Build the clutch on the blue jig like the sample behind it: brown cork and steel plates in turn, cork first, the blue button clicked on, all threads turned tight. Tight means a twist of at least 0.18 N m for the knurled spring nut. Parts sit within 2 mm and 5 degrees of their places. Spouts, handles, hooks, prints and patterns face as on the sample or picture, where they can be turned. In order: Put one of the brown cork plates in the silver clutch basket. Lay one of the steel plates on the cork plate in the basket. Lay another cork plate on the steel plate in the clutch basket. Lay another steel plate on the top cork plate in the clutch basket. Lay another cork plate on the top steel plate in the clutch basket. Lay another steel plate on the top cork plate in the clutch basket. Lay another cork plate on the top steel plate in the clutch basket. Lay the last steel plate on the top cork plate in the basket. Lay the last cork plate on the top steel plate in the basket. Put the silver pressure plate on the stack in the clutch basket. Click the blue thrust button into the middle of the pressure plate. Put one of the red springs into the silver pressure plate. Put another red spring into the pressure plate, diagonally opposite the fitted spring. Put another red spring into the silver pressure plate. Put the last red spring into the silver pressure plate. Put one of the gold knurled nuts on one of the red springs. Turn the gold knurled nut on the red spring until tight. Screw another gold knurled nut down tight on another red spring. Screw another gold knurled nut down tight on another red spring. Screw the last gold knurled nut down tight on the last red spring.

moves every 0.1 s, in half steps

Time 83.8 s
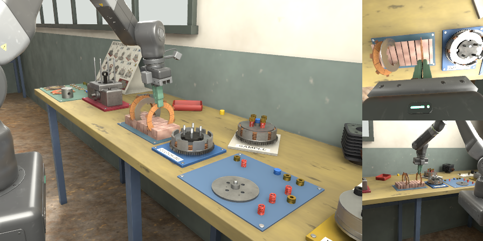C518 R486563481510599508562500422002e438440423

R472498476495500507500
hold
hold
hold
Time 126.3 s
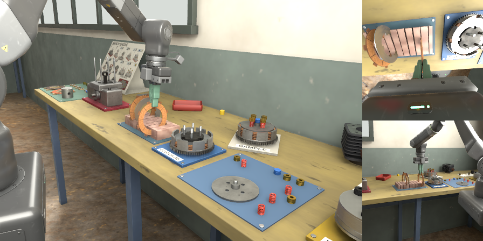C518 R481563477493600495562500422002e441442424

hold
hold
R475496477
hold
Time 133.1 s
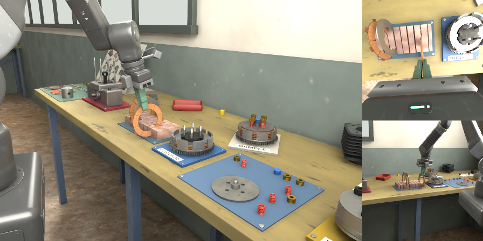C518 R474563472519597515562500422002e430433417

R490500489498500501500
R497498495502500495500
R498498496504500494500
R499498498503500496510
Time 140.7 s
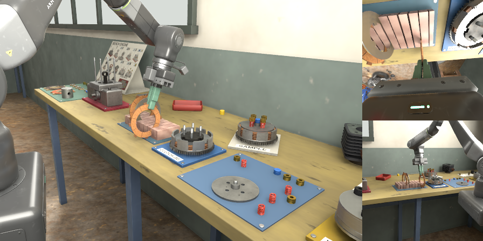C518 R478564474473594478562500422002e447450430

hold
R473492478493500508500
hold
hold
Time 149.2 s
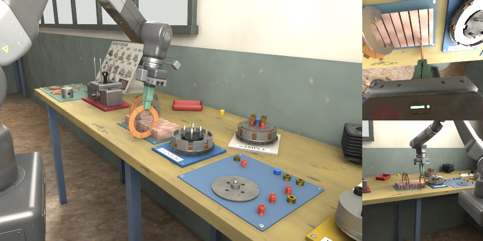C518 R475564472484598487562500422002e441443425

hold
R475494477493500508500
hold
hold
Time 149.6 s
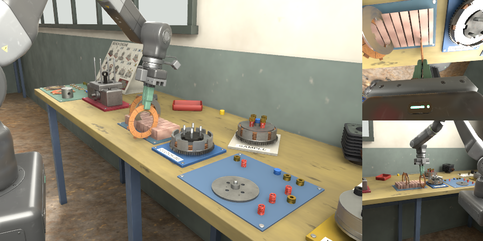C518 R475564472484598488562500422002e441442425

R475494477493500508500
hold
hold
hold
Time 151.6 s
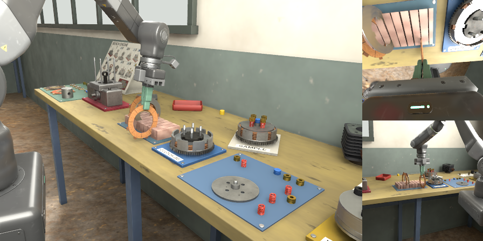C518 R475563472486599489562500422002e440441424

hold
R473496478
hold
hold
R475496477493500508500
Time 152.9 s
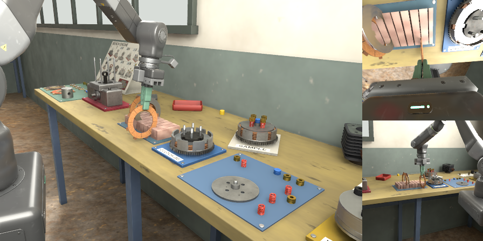C518 R474563471488599490562500422002e439440424

hold
R475496477
hold
hold
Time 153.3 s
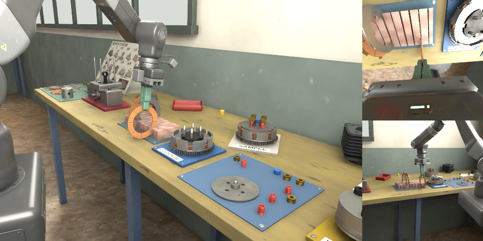C518 R474563471488599491562500422002e439440423

hold
hold
R475496477493500508500
hold
R475496477495500507500
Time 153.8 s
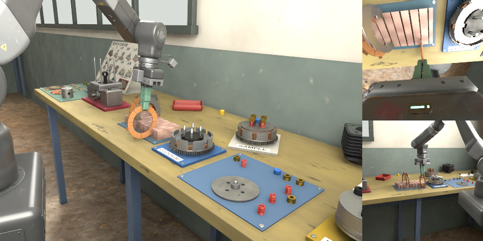C518 R474563471489599491562500422002e439440423

hold
hold
R473496478
hold
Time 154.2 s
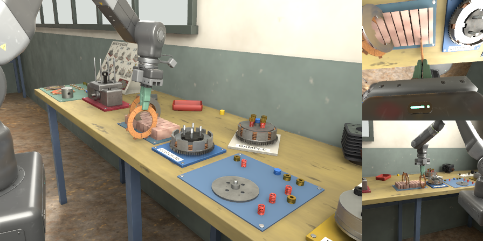C518 R474564471489599492562500422002e438440423

hold
R475496477493500508500
hold
R475496477493500508500
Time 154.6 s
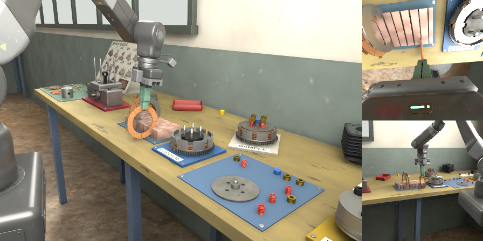C518 R474564471490599492562500422002e438439423

hold
R475496477493500508500
hold
R473496478493500508500
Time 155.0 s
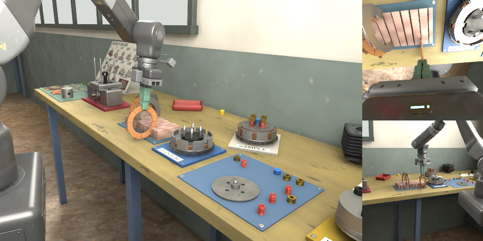C518 R474564471490599492562500422002e438439422

hold
R475496477493500508500
hold
R475496477493500508500
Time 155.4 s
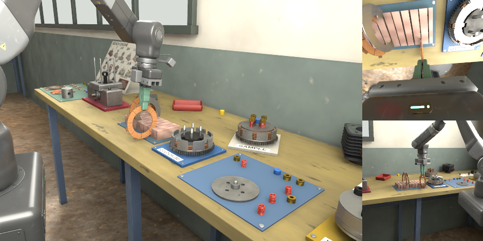C518 R474564471491599493562500422002e438439422

hold
R475496477493500508500
hold
hold
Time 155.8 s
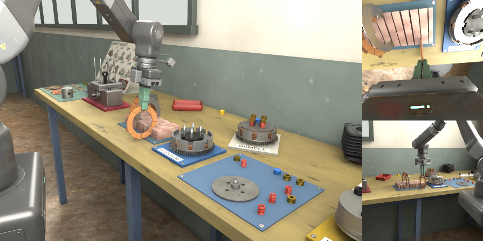C518 R473564471491599493562500422002e437439422

R475496477493500508500
R473496478495500507500
hold
R477494480493500508500
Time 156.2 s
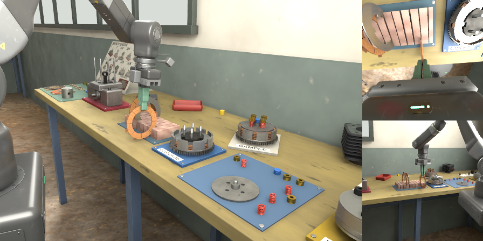C518 R473564470492600494562500422002e437438422

hold
R477494480493500508500
hold
R477494480493500508500
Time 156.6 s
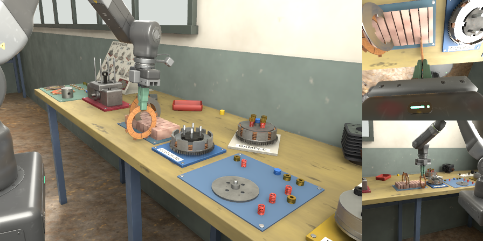C518 R473564470493600494562500422002e437438421

hold
R478494480493500508500
hold
R478494480493500508500
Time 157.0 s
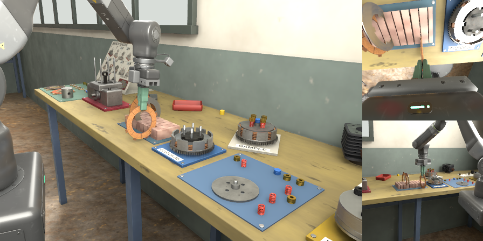C518 R473564470493600495562500422002e436438421

hold
R477494480493500508500
hold
R477494480493500508500
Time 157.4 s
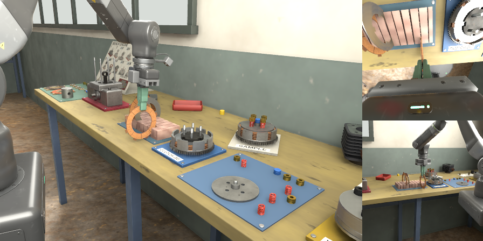C518 R473564470494600495562500422002e436437421

hold
R478494480495500507500
R478494480
hold
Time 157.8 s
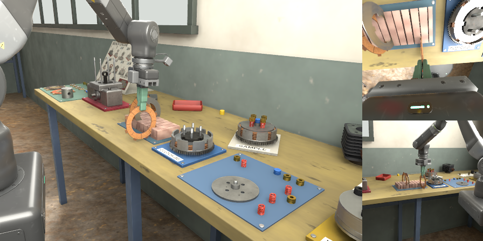C518 R472564470494600496562500422002e436437421

hold
R476494479496500504500
R475492477498500501500
R475492477
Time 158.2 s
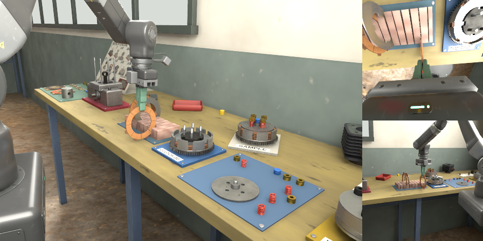C518 R472564469497600498562500422002e435436420

R477492480496500504500
hold
R478490480
R478490480496500506500
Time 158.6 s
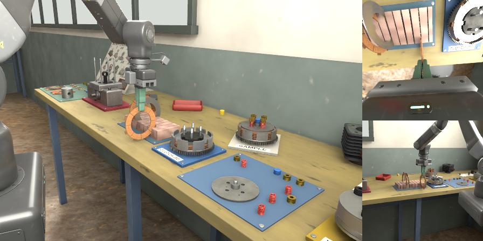C518 R471564469498600498562500422002e434436419

R478490478496500504500
R477490480496500504500
R477490480496500504500
hold
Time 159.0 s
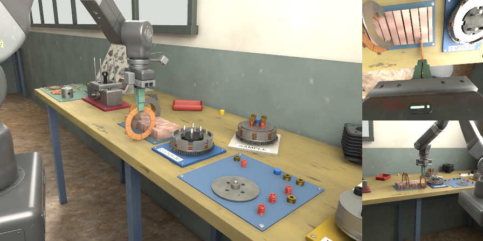C518 R471564469500600500562500422002e434435419

R478490480496500504500
R478490478
R476490479496500504500
R477490480496500504500
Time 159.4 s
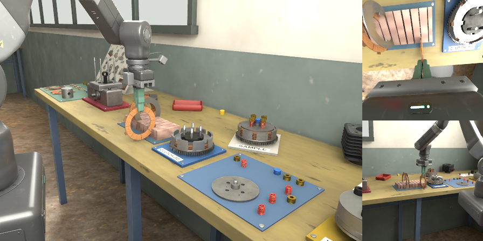C518 R471564469501600501562500422002e433435418

R478488480496500504500
R478488480
R478488480496500504500
R478488480
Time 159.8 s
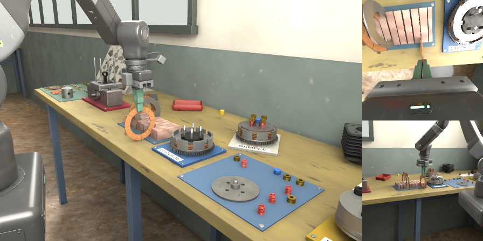C518 R470564468503600502562500422002e432434418

R478488480496500506500
hold
hold
hold
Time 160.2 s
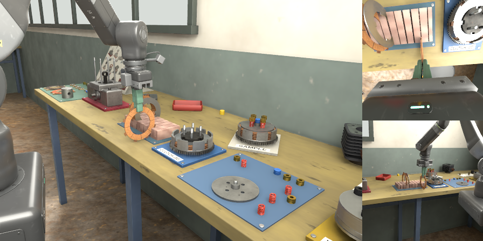C518 R470564468504600503562500422002e432434417

R477488480496500504500
R476488479498500501500
R475486477500500500500
hold
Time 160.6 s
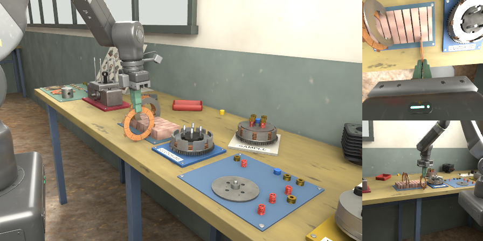C518 R469564467507600505562500422002e430433416

R484486486496500502500
R496492496500500500500
R500502500
R501500497504500498500
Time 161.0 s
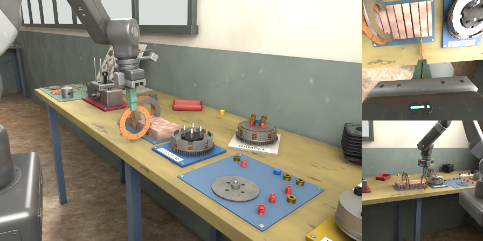C518 R466563465506600505562500422002e429432415

R498498496503500496500
R498498496503500496500
R496498497503500496500
R498496496503500496500
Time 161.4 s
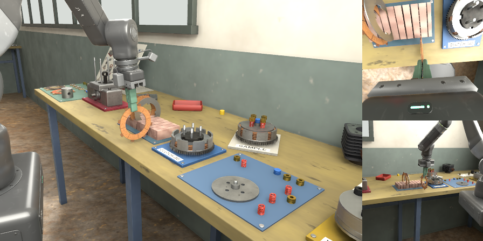C518 R466563465508599506562500422002e429431415

R498496496503500496500
R498498496
R498498496503500496500
R498498496
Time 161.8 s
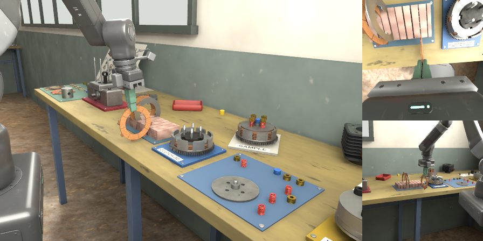C518 R466563465511599508562500422002e428431414

R496498497504500498500
hold
R498500496501500497500
R498500496503500496500
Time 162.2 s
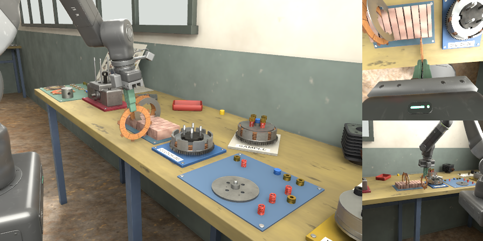C518 R466563465512599509562500422002e427431414

R498498496
hold
hold
hold
R497480495
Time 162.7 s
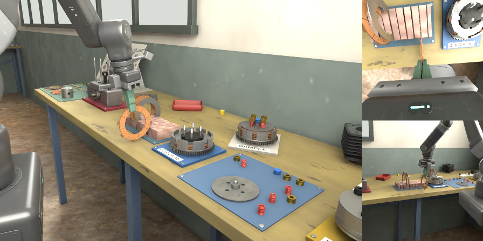C518 R465563464513599510562500422002e427430414

R496458493
R505438488507502505500
R520434486514502511500
R534460483523504515500
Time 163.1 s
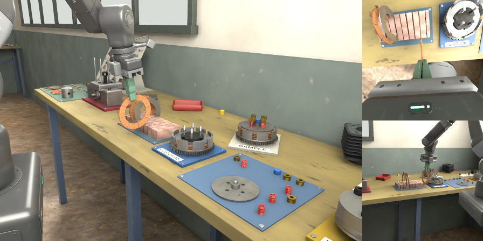C518 R467552463509598516561507421002e426425403

R542496481528504520500
R546514479531506520500
R547516478531506520500
R545514477531506520500
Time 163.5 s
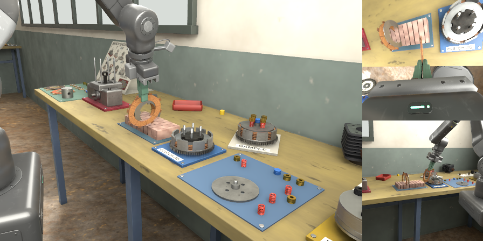C518 R477553459496593536555532423002e436425399

R546512479531504520500
R545512477531504520500
R546510479531504520500
R546510479531504520500
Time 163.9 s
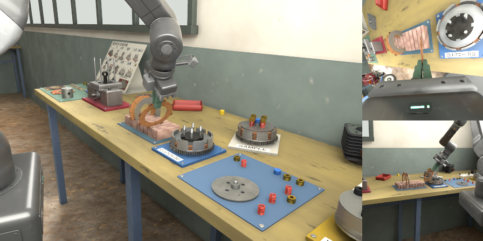C518 R487556454484581556545557431002e452429396

R546510479531506520500
R546510477532506520500
R546510477532506520500
R546510477531506520500
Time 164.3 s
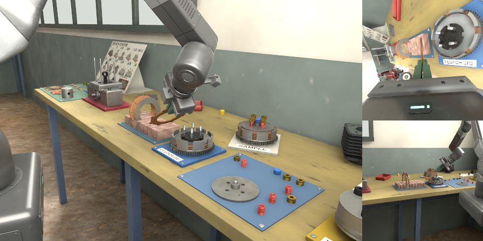C518 R497559450476562574532577445002e470438391

R544508476531504520500
R545508475531504520500
R548510476531506520500
R546508477531506520500
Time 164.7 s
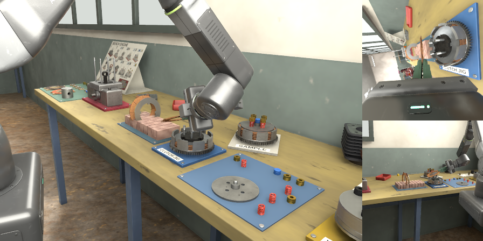C518 R506560446471543585519590461002e487451386

R543510478530506519500
R530520485520504512500
R516528492511502508500
R503518496
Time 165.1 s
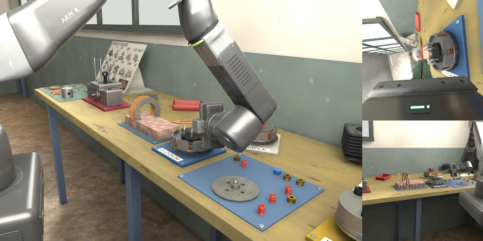C518 R515565442470523592506597478002e498463382

R499506498502500499500
hold
hold
R498498501
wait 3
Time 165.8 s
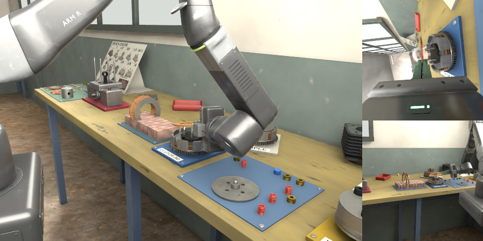C518 R515566441470522593506597478002e499464382

hold
R496498502
hold
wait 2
R498514501
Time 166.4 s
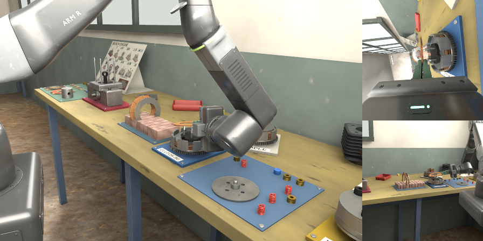C518 R515566442470523593506597478002e499464382

R498530501501500502500
R500534500
R499526498
R497516499
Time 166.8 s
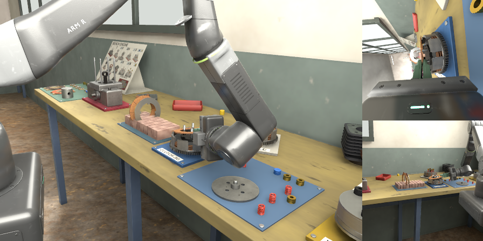C518 R515572442469522593506598479002e502470382

R497508499499500498510
R498500501499500498507
R498498501500500500500
hold
